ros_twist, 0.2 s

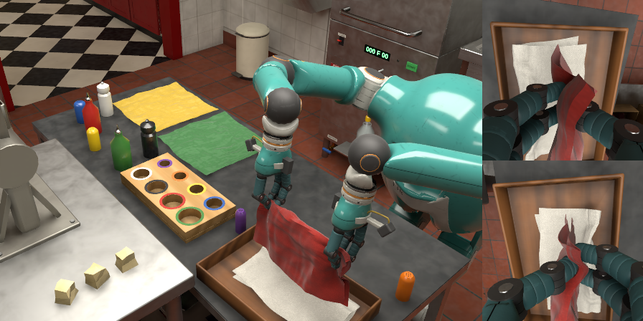R 620 -90 182, 15 1 -99, -99 -3 -15, 0, tips 0 6 141, 12 16 144, -12 15 146. L 618 113 169, 18 0 -98, 98 3 18, 0, tips 0 7 145, 12 -4 147, -12 -2 147. Base. Camera 1233 515 902, -55 -61 -57, -75 66 0

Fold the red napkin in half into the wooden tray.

right_twist: {linear: {x: 0.103, y: 0.003, z: -0.035}, angular: {x: -0.02, y: -0.12, z: 0.00}}
right_gripper: {position: 0.000}
right_thumb: {thumb_x: 0.000, thumb_y: 0.000, thumb_z: 0.000}
right_index: {index_x: 0.000, index_y: 0.000, index_z: 0.000}
right_middle: {middle_x: 0.000, middle_y: 0.000, middle_z: 0.000}
left_twist: {linear: {x: 0.099, y: 0.002, z: -0.038}, angular: {x: 0.02, y: -0.14, z: 0.00}}
left_gripper: {position: 0.000}
left_thumb: {thumb_x: 0.000, thumb_y: 0.000, thumb_z: 0.000}
left_index: {index_x: 0.000, index_y: 0.000, index_z: 0.000}
left_middle: {middle_x: 0.000, middle_y: 0.000, middle_z: 0.000}
cmd_vel: {linear: {x: 0.000, y: 0.000}, angular: {z: 0.00}}
